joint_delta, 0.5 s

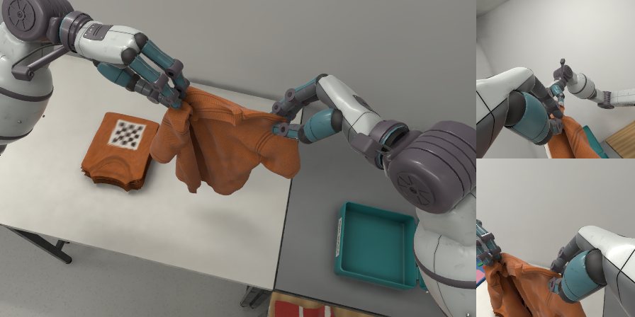R joints -26 102 109 112 106 -72 59, 622 -315 500, 16 64 -76, 99 -10 13, 0, tips 22 52 151, 31 68 154, 6 66 153. L joints 121 16 -42 79 139 -72 -42, 667 -133 505, -32 -70 -64, 27 58 -77, 0, tips 23 -53 151, 30 -72 155, 6 -68 153. Torso joints 271. Base. Camera 295 -201 986, 47 -8 -88, -3 -100 7

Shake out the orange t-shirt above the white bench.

R527544494488455468513500t502518493i498483493m500495498 L483499500509491503492501t501482493i499518493m500504497
